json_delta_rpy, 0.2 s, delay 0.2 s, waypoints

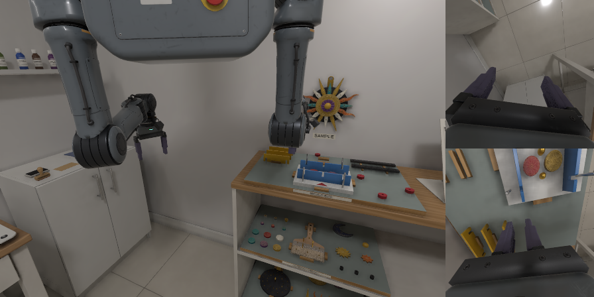R 388 -412 111, -1 0 -100, -86 51 1, 24. L 359 200 148, 0 0 -100, -50 87 0, 94. Base. Camera -509 -29 456, 94 -7 -33, -9 -100 -4

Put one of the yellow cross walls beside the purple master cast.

{"right": {"position": {"x": 73.6, "y": 40.0, "z": -21.1}, "rotation": {"roll": -0.3, "pitch": -0.6, "yaw": 0.3}}, "left": {"position": {"x": 0.6, "y": 0.3, "z": 0.2}, "rotation": {"roll": 0.0, "pitch": 0.0, "yaw": -0.2}}, "base": {"forward": 0.2, "left": 0.2, "turn_left": 0.0}}
